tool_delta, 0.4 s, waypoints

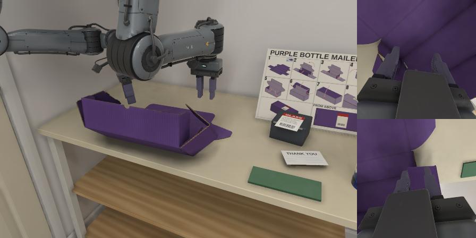R 84 376 873, 0 100 0, 91 0 -41, 32. L -192 403 928, 14 99 -8, 30 -12 -94, 68. Base. Camera 567, -2 47 88, 100 3 0

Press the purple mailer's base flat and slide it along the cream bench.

R500500500 L487555524503492550500 B500500500
